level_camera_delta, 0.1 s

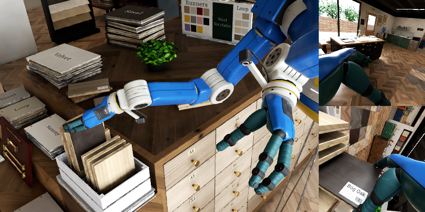R -286 564 874, -62 43 66, -71 6 -70, 96, tips 16 -20 119, 22 111 121, 5 110 124. L 104 373 415, -74 59 -31, -30 12 95, 96, tips 15 12 123, 21 -106 124, 4 -106 125. Camera 765, -4 52 85, 100 8 0

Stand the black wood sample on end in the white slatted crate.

R501544500500500500500t498520505i498474506m500486502 L500500500500500500500
